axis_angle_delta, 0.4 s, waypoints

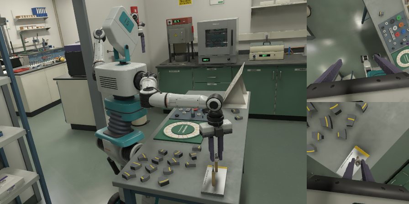R -90 -739 909, 0 0 -100, 77 -64 0, 25. L 438 243 1277, 0 0 -100, 0 -100 0, 128. Base. Camera -937 -1218 1519, 68 66 -32, 67 -73 -10

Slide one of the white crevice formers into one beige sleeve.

right position: 0.0 0.0 -5.2; rotation: -0.50 -0.84 0.22 0.2; gripper: 2.0
left position: 0.0 0.0 0.0
base: 0.0 0.0 0.0
